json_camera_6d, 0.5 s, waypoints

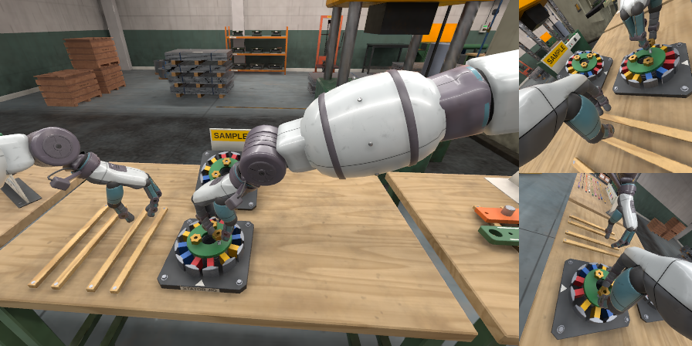R -101 139 574, 1 86 52, -87 -25 43, 9, tips 20 36 153, 24 76 155, 9 56 79. L -332 109 664, 0 85 53, -81 31 -49, 31, tips 22 -32 153, 34 -83 155, 9 -84 154. Base. Head 4 32. Camera 520, 0 -85 -53
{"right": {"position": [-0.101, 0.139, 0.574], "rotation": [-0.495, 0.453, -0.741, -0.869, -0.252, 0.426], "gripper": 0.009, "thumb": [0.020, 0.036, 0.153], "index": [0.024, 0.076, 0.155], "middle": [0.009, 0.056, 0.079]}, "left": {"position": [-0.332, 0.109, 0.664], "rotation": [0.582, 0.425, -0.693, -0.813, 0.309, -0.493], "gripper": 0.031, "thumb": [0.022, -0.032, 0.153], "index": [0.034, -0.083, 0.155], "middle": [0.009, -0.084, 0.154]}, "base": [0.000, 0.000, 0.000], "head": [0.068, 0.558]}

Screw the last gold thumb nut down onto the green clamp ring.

{"right": {"position": [-0.100, 0.139, 0.574], "rotation": [-0.445, 0.461, -0.768, -0.895, -0.222, 0.386], "gripper": 0.000, "thumb": [0.026, 0.073, 0.139], "index": [0.030, 0.042, 0.139], "middle": [0.009, 0.056, 0.078]}, "left": {"position": [-0.332, 0.109, 0.664], "rotation": [0.582, 0.425, -0.693, -0.813, 0.309, -0.494], "gripper": 0.031, "thumb": [0.022, -0.032, 0.153], "index": [0.034, -0.083, 0.155], "middle": [0.009, -0.083, 0.154]}, "base": [0.000, 0.000, 0.000], "head": [0.068, 0.558]}
